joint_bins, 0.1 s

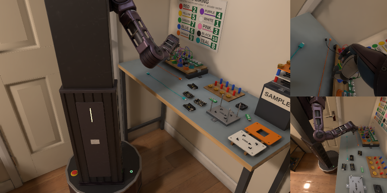R joints -48 22 49 120 72 -49 -52, 236 -421 918, 24 -18 -95, 95 25 19, 12, tips 14 22 90, 15 56 92, 5 36 62, -9 34 55, -18 33 50. Torso joints 767. Base. Camera -1058 -228 1446, 85 -4 -53, -4 -100 1

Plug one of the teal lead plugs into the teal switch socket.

126 133 123 128 134 128 109 37 128 128 128 128 128 128 128 128 128 128 128 128 128 128 128 128 128 128 128
